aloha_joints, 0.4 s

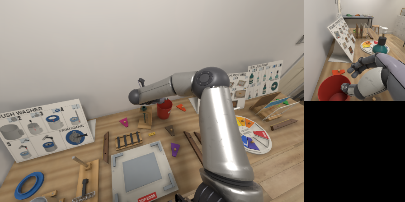R joints 124 21 40 97 79 94 17, 561 -210 261, 65 -32 -69, -45 -89 0, 21, tips 13 22 105, 20 56 105, 6 56 105, -8 34 55. Torso joints 804. Base. Camera 129 -26 699, 67 -21 -71, -30 -95 0
[2.158, 0.359, 0.695, 1.688, 1.383, 1.636, 0.301, 0.26, 0.013, 0.022, 0.105, 0.020, 0.056, 0.105, 0.006, 0.056, 0.105, -0.008, 0.034, 0.055, 0.804, 0.000, 0.000, 0.000]

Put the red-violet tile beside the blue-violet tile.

[2.181, 0.285, 0.744, 1.825, 1.159, 1.411, 0.186, 0.27, 0.012, 0.022, 0.105, 0.020, 0.057, 0.106, 0.006, 0.055, 0.105, -0.008, 0.033, 0.055, 0.804, 0.000, 0.000, 0.000]
